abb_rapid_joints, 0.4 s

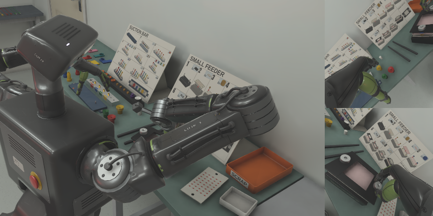R joints 125 35 -123 137 58 -62 100, 393 -83 907, 6 2 -100, 98 21 6, 18, tips 9 31 123, 25 62 125, 6 66 125, -10 43 56, -22 41 51. L joints 67 92 -51 126 93 -66 11, 382 333 961, 1 0 -100, -91 42 -1, 96, tips 15 12 123, 21 -106 124, 4 -106 125, -13 -107 122, -28 -104 102. Torso joints 320. Base. Camera -315 -624 1563, 66 56 -50, 67 -75 5
T_ROB_R: MoveAbsJ [125.4,35.3,-122.7,136.9,57.8,-62.0,100.1], vmax, fine, tool0;
T_ROB_R: g_MoveTo 17.5;
T_ROB_R: Set_thumb [9.3,31.3,123.0];
T_ROB_R: Set_index [25.0,61.6,124.9];
T_ROB_R: Set_middle [5.9,66.0,125.0];
T_ROB_R: Set_ring [-9.7,43.4,55.5];
T_ROB_R: Set_little [-21.8,41.5,50.9];
T_ROB_L: MoveAbsJ [67.1,91.8,-50.5,125.8,93.3,-66.4,11.1], vmax, fine, tool0;
T_ROB_L: g_MoveTo 96.0;
T_ROB_L: Set_thumb [15.1,12.0,123.1];
T_ROB_L: Set_index [21.1,-105.7,124.2];
T_ROB_L: Set_middle [4.0,-106.2,125.3];
T_ROB_L: Set_ring [-12.5,-106.9,121.5];
T_ROB_L: Set_little [-28.1,-104.4,102.2];
Set_torso [319.6];
Set_base [0.0,0.0,0.0];

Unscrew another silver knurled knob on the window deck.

T_ROB_R: MoveAbsJ [125.1,22.6,-118.5,129.7,74.9,-79.6,126.0], vmax, fine, tool0;
T_ROB_R: g_MoveTo 26.2;
T_ROB_R: Set_thumb [24.5,25.8,123.4];
T_ROB_R: Set_index [24.9,74.3,125.7];
T_ROB_R: Set_middle [3.8,66.9,123.6];
T_ROB_R: Set_ring [-9.8,43.1,56.4];
T_ROB_R: Set_little [-21.1,40.8,51.5];
T_ROB_L: MoveAbsJ [67.1,91.8,-50.5,125.7,93.4,-66.5,11.1], vmax, fine, tool0;
Set_base [0.2,-0.2,-0.1];
